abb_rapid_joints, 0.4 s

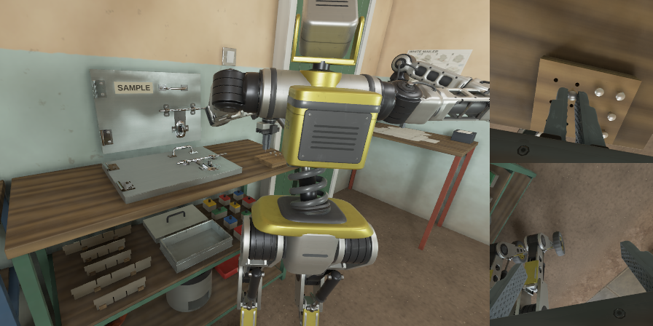R joints 120 89 -96 127 -75 109 -140, 292 -362 254, 0 0 -100, 0 -100 0, 110. L joints 67 14 -67 73 63 -98 92, 510 55 69, 0 0 -100, 63 -78 0, 10. Torso joints 382. Base. Camera -604 198 415, 93 -4 -36, -2 -100 6
T_ROB_R: MoveAbsJ [119.7,89.4,-95.9,126.5,-75.1,108.8,-140.5], vmax, fine, tool0;
T_ROB_R: g_MoveTo 110.0;
T_ROB_L: MoveAbsJ [66.6,13.5,-67.5,72.8,63.2,-97.9,91.6], vmax, fine, tool0;
T_ROB_L: g_MoveTo 10.1;
Set_torso [382.5];
Set_base [0.0,0.0,0.0];

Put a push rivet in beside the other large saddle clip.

T_ROB_R: MoveAbsJ [119.9,89.3,-95.8,126.4,-74.9,109.0,-140.4], vmax, fine, tool0;
T_ROB_L: MoveAbsJ [64.1,33.3,-63.3,95.7,69.4,-102.9,93.9], vmax, fine, tool0;
T_ROB_L: g_MoveTo 0.0;
Set_torso [381.2];
Set_base [-0.2,0.1,0.0];
